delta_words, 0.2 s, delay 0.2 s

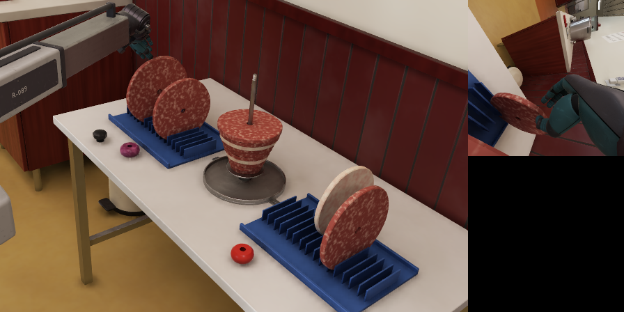R -236 678 1719, 45 82 35, -61 -1 79, 27, tips 15 26 122, 21 69 123, 4 69 123, -12 69 119, -27 71 108. Base. Camera 886, 4 52 86, 100 -7 0

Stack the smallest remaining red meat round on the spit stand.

R left 1 down 3 away 2 ccw 1 tipright 1 open 1t500500500i500500500m500501500r500500500l500500500 B500500500
